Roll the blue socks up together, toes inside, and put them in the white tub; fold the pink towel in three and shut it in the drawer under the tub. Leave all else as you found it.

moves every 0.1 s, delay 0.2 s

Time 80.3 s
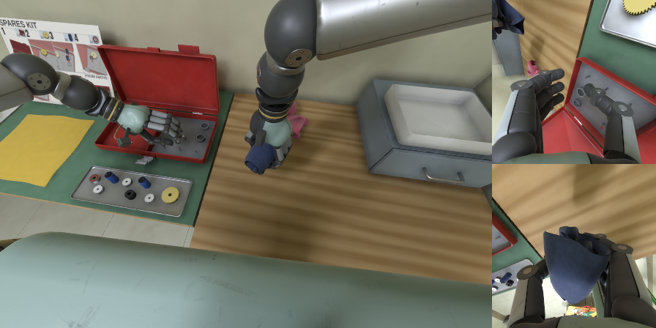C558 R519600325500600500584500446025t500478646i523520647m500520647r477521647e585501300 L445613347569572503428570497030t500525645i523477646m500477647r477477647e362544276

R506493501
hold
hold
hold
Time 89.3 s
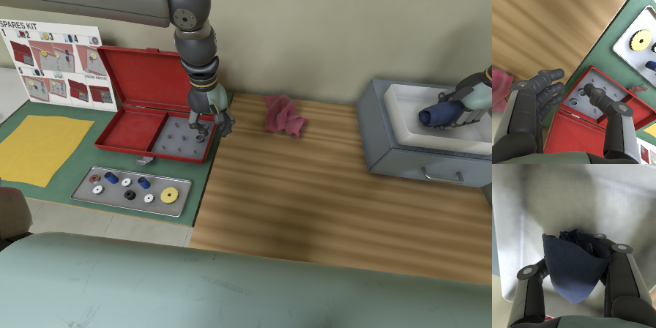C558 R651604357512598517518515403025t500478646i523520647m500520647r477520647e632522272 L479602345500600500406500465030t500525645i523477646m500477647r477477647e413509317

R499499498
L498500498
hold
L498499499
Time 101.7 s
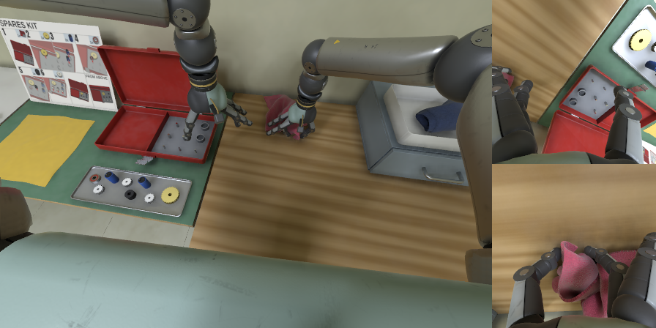C558 R550641373501600500402501517032t500473645i523602630m500523647r477602629e584537314 L479602346500600500406500465126t500575645i523398629m500426646r477398630e414509317

Rt500506500m500494500
Rm500494500
Rt500507500m500494500
Rt500507499m500494500
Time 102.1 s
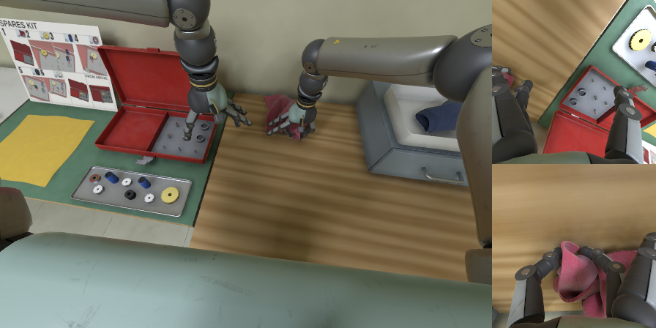C558 R551641373501600500402501518024t500475646i523602630m500516647r477602629e584537314 L479602346500600500406500465126t500575645i523398629m500426646r477398630e413509317

Rt500507499m500494500
Rt500507499m500494500
R499505498m500494500
Rt500506500m500494500
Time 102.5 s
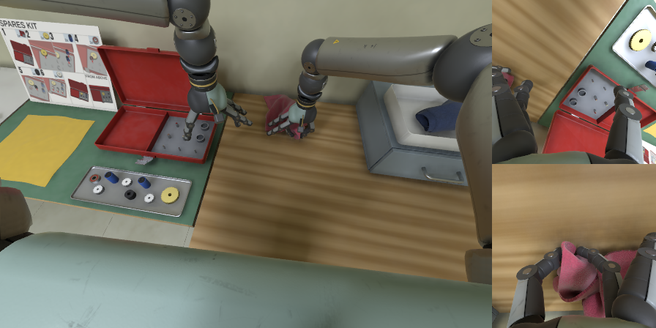C558 R550641373501600500402501517014t500478645i523602630m500510647r477602629e583537314 L479602346500600500406500465126t500575645i523398629m500426646r477398630e413509317

Rt500506500m500494500
Rt500506500m500494500
Rt500507499m500495499
R498505498t500507499
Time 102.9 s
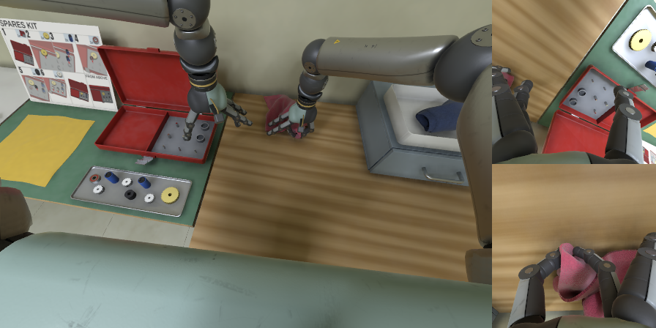C558 R551641373501600500402501517007t500480646i523602630m500505647r477602629e584537314 L479602346500600500406500465126t500575645i523398629m500426646r477398630e413509317

Rt500507499
hold
Rt500507499
hold
Rt500507499
Rt500508499
hold
Rt500508499
Rt500508499
Rt500509499m500496499
hold
Rt500510498
Rt500510498
Rt500511495m500488494
Rt500523489i500498502m500470482r500497502
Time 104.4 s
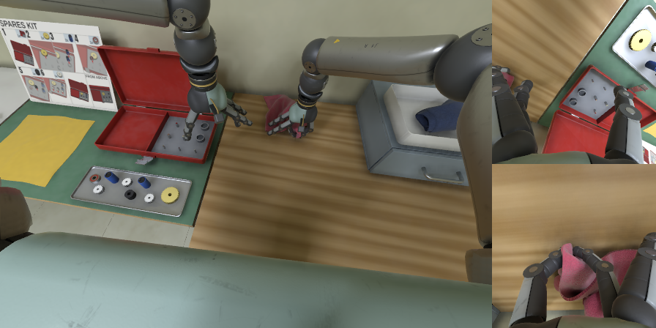C558 R551640373502600500402502517003t500484647i523602630m500504648r477602630e584537314 L479602346500600500406500465126t500575645i523398629m500426646r477398630e413509317

Rt500534480i500495504m500457465r500494505
Rt500537477i500492506m500454460r500494505
Ri500493505r500494505
Rt500536478i500493505r500494505
Ri500493504r500493505
Ri500493504r500494504
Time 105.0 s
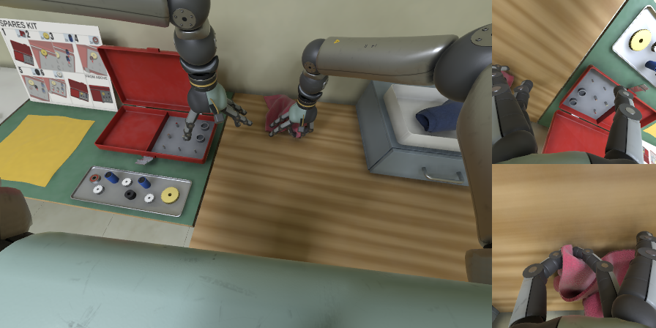C558 R551640373502600500402501517001t500485646i523593637m500503647r477594636e584537314 L479602346500600500406500465126t500575645i523398629m500426646r477398630e413509317

Ri500493504
Ri500493504r500496502
Ri500493504r500496502
Ri500493503r500495503
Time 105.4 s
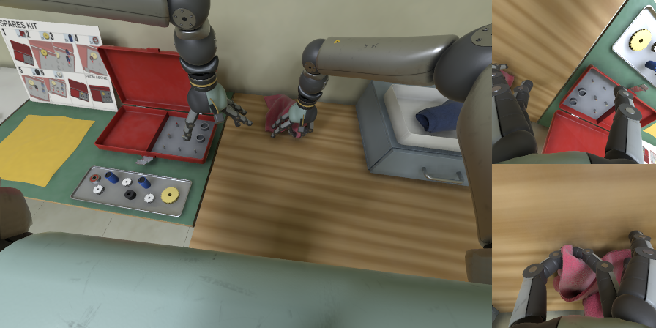C558 R551640373501600500402501517001t500485646i523584642m500503647r477588640e584537314 L479602346500600500406500465126t500575645i523398629m500426646r477398630e413509317

R498498498r500495503
R499481497e503486497
R505465494500497501500r500498501
R515464485500491500500
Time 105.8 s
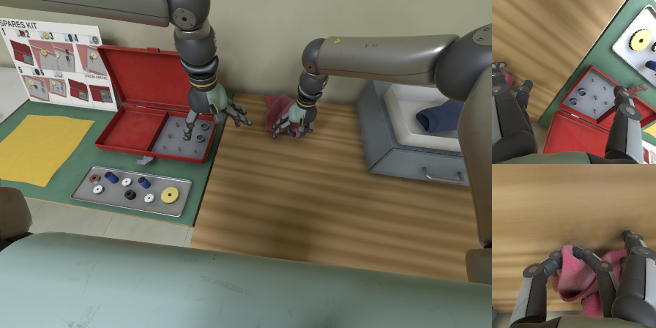C558 R550639372501600500401501517000t500485646i523578645m500503647r477583643e584537314 L479602345500600500406500465126t500575645i523398629m500426646r477398630e413509317

R524472477500485500500m500455461
R530478473500481500500r500499500
R533482471500480500500
R533484469500480500500r500499500
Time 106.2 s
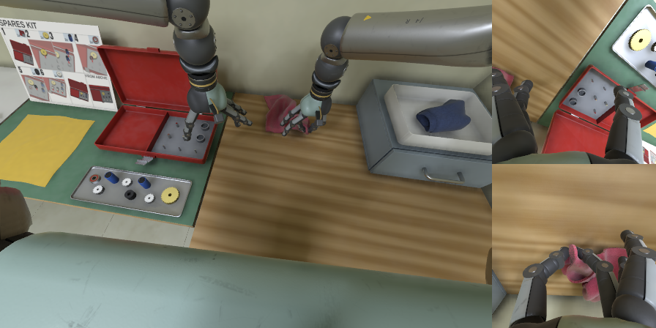C558 R559625364500600501400500497000t500485646i523577645m500503647r477581644e597524306 L479602345500600500406500465126t500575645i523398629m500426646r477398630e413509317

R530487469499480500500r500498501
R528493467499481500500r500497501e527489476
R525501466500483500500e528498476
R523508464500485499500e530510477
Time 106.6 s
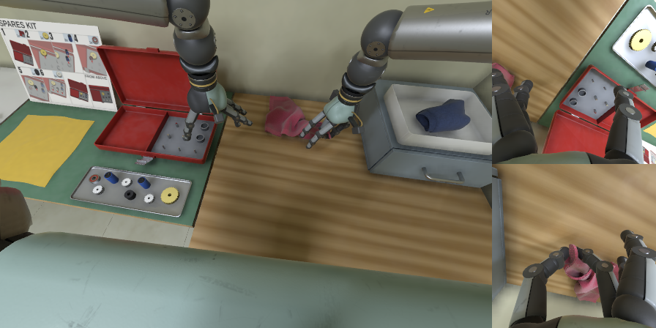C558 R571620352500600500405500470000t500485646i523577645m500503647r477580644e608519297 L479602345500600500406500465126t500575645i523398629m500426646r477398630e413509317

R521513463500486499500e529513477
R520516462500486500500
R516514467499489500500
R508507482499494500500
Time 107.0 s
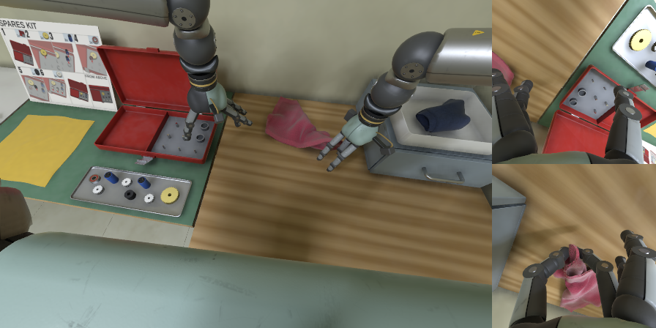C558 R581624336500600501414500449000t500485646i523577645m500503647r477577645e622521285 L479602345500600500406500465126t500575645i523398629m500426646r477398630e413509317

Rm500455462
hold
hold
R499499499
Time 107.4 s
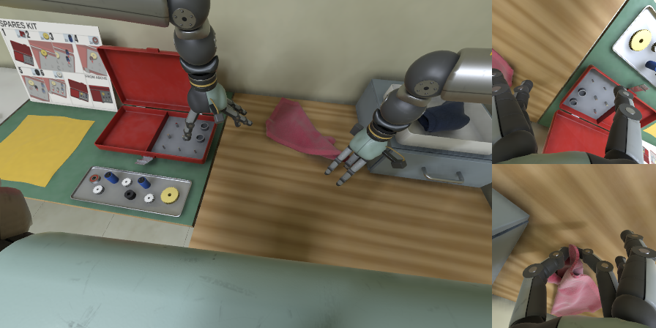C558 R584627330500600500418500442000t500485646i523577645m500503647r477577645e628523280 L479602346500600500406500465126t500575645i523398629m500426646r477398630e413509317

hold
L500500499t500499500m500502500
L505502503500501500500t500496500m500505500e509497502
L511505507500502500500t500492500m500508500e516497505
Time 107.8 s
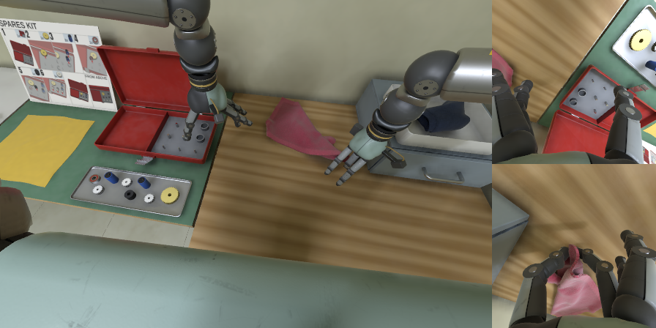C558 R584627330500600500418500442000t500485646i523577645m500503647r477577645e627523280 L479602345500600500406500465126t500575645i523398629m500426646r477398630e413509317

L514507509t500490500m500510500e518501507
L514508510500502500500t500490500m500510500
L514508510t500491500m500510500
L514507510501502500500t500493499m500511500
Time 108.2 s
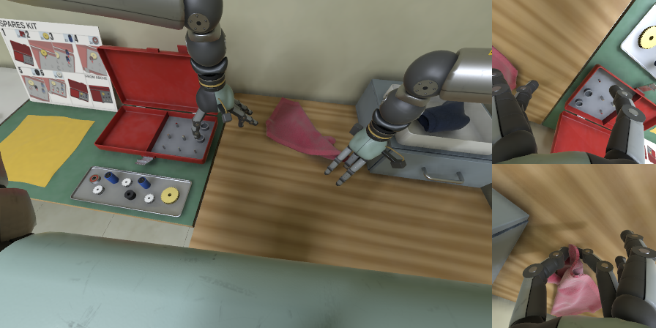C558 R584627330500600500418499442000t500485646i523577645m500503647r477577645e627523280 L484605349500600500405499467112t500566645i523398629m500437647r477398630e418509318

L514507510501502500500t500494499m500511500
L514507509500502499500t500494499m500511500
L514507509500502499500t500493500m500511500
L513507510501502500500t500492500m500512500
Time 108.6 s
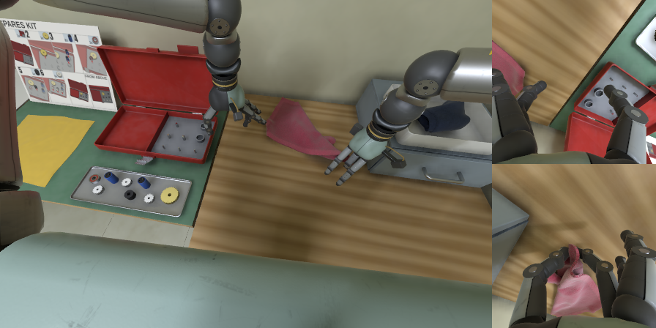C558 R584627330500600500418500442000t500485646i523577645m500503647r477577645e627523280 L491608354500600500404499470090t500558645i523398629m500450647r477398629e426511321

L514507510501502500500t500491500m500512500
L514507510500502500500t500491500m500512500
L514507509500502500500t500491500m500512500
L514507509t500491500m500506500
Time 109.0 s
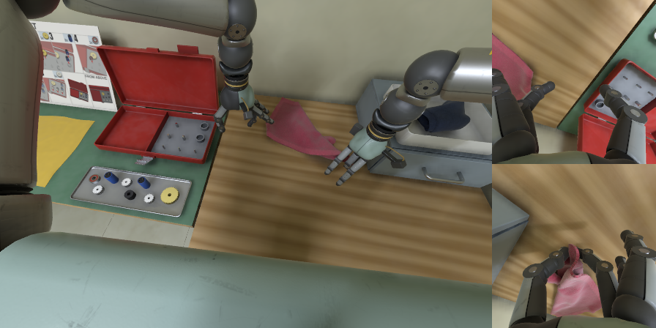C558 R584627330500600500418500442000t500485646i523577645m500503647r477577645e627523280 L498612359500600500404500474066t500548645i523398629m500465647r477398629e436514324

L514507510501502500500t500491500m500505500
L513507510t500491500m500504500
L513507510500502499500t500490500
L514507510500502499500t500488500e522506501
